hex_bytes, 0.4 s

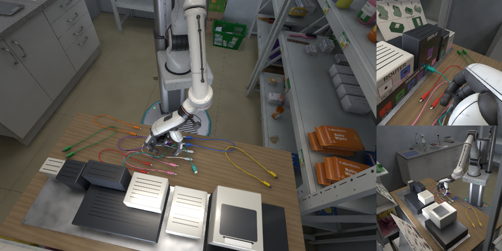R -60 722 352, 0 92 -38, -100 1 2, 36, tips 22 24 172, 23 102 160, 9 62 106, -14 57 94, -31 55 84. Base. Camera 810, 5 82 57, 100 -5 0

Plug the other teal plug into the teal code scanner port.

7614359129FA804516DB481F88E77D80A79E803800800800800800800800800800800800800
